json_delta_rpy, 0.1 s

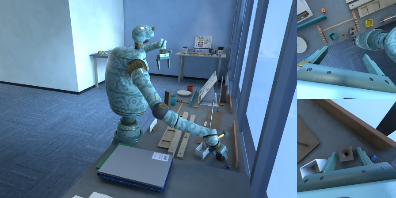R 552 -495 33, 53 30 -80, 50 -87 0, 61. L 322 335 380, 10 -16 -98, -84 -54 1, 110. Base. Camera 44 -1454 744, 7 93 -35, 100 -7 2

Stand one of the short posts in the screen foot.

{"right": {"grip": 0.19}}
